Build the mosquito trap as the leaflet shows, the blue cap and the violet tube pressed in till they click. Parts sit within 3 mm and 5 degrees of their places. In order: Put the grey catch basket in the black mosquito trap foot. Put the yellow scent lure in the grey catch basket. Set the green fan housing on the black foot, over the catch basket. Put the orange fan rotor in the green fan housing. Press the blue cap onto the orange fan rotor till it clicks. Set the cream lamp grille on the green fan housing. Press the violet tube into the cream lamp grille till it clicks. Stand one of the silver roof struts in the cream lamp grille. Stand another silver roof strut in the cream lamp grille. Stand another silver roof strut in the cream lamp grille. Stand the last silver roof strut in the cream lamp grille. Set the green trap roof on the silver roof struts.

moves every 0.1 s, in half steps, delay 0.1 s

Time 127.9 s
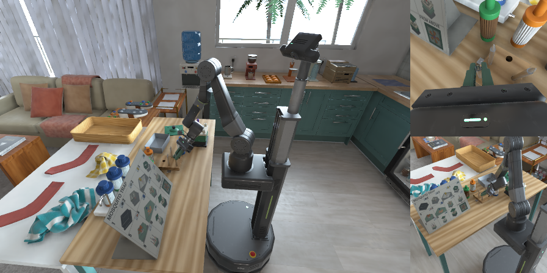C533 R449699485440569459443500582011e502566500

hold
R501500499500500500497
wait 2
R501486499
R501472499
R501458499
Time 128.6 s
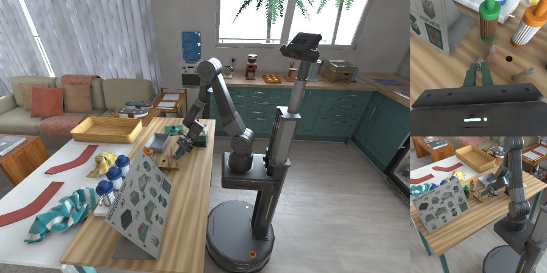C533 R449698485441569459443500582011e504565499

R503448500
R507442504500502500500
R514442514500508500500
R534450539500518500500
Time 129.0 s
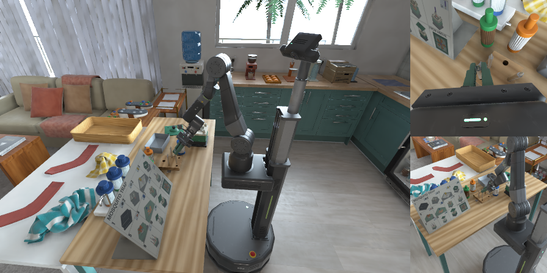C533 R450687485440569459444500583011e516559492

R555458561500526500500
R565462574500532500500
R566464578500534500500
R559464585500534500500
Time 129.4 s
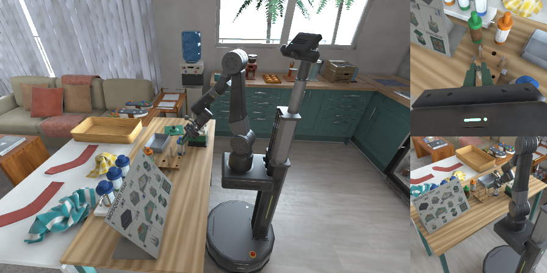C533 R460677498434569470460500591011e534554487

R549462592501534499500
R533462598501534499500
R519462604501534501500
R504464606500530500500
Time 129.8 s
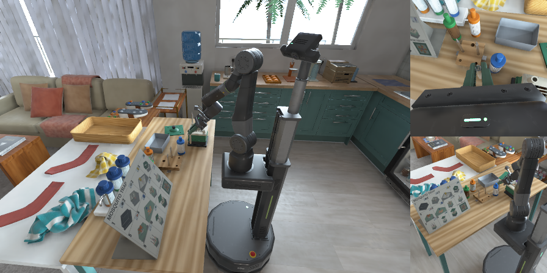C533 R471669517429569488484500599011e547552481

R493464606501528499500
R483466604501528499500
R482470597500526500500
R485486577501520501500
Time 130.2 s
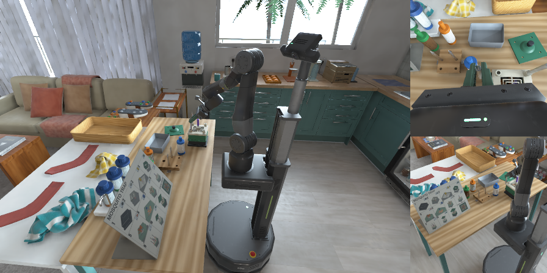C533 R471661541428569504506500600011e547552483

R490504554501514501500
R494520528
R498524510501502499500
R500516500
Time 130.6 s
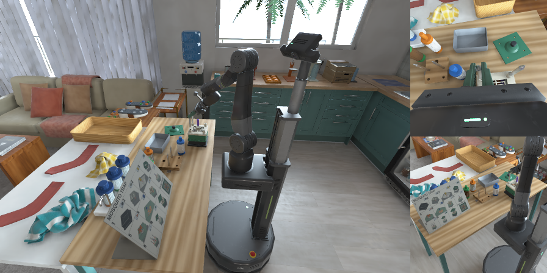C533 R468661553428569512517501599011e542553489

R500506497
hold
hold
R500506500
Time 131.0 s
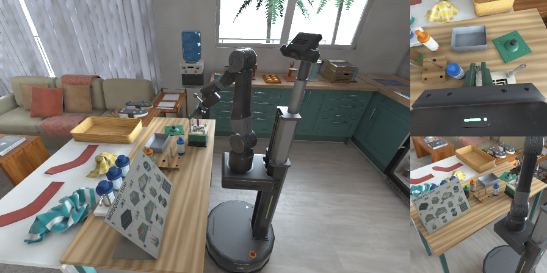C533 R468663554429569512517500599011e541553491

R500514500499502501500
R499516499
R499514499501500501500
R501510499
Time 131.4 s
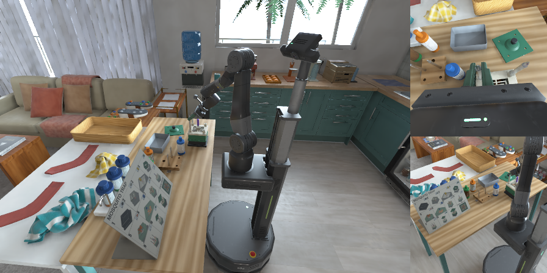C533 R468666554428569513518500598011e540553493

hold
hold
hold
R499506499
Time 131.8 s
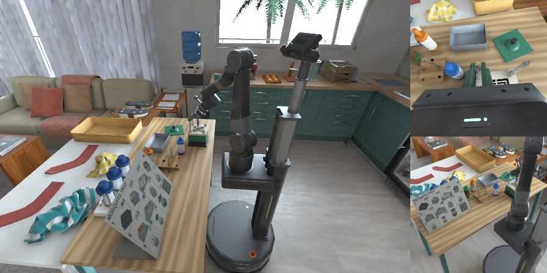C533 R468667554428568513518500598011e539554494

R499514499
R500518497
R501518499499500499513
hold
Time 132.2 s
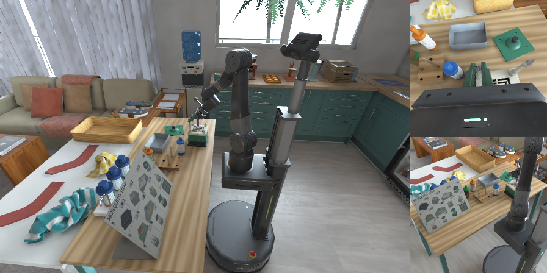C533 R468670554428569513518500598011e538554496

hold
R500500497
hold
hold
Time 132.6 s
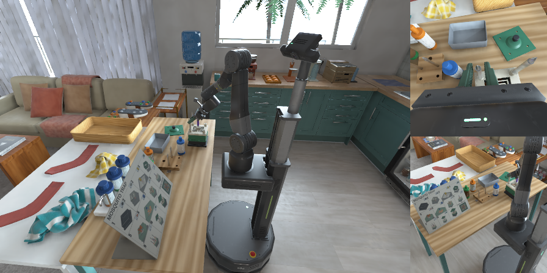C533 R468671554429569512518500598024e537555497

hold
hold
R500486500
R501470499
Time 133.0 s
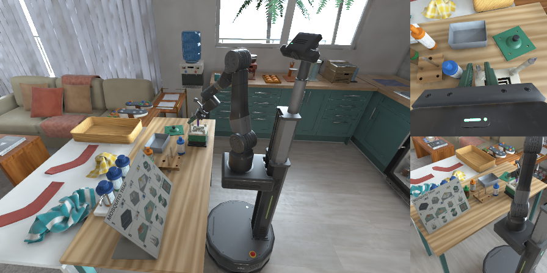C533 R468671554429569512518501598024e537555497

R500450497
R499434493500498500504
R495440483500494500500
R487458469500490500500
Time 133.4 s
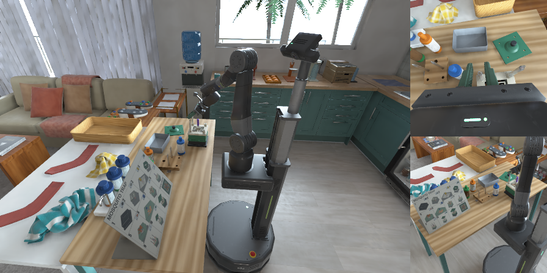C533 R468659553428569511516501599024e542553489

R473488446500482500500
R467514427500476500500
R463530414500472500500
R460532408501468501500
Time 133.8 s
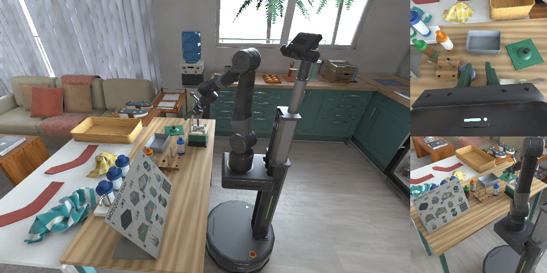C533 R462658540428569501502500600028e544552484

R459534407501468501500
R459534407500468500500
R460534406499468501500
R460532406499468501500
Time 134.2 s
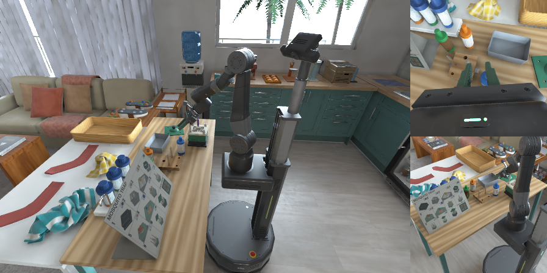C533 R453666520429569484478500597028e539553487

R461532407500468500500
R461534407500468500500
R463534411499468501500
R465534417499472501500
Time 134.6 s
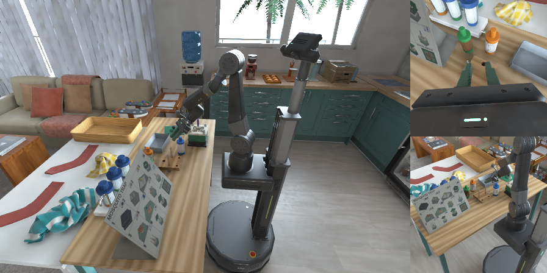C533 R444674499435569468455500589028e528555489

R476542440499480501500
R487550466499486501500
R495544486
R499530496
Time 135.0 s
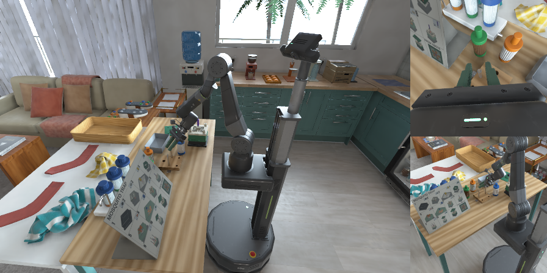C533 R439684488440568458443500582028e515559491

R503514500
R503504500
hold
hold
R499512496
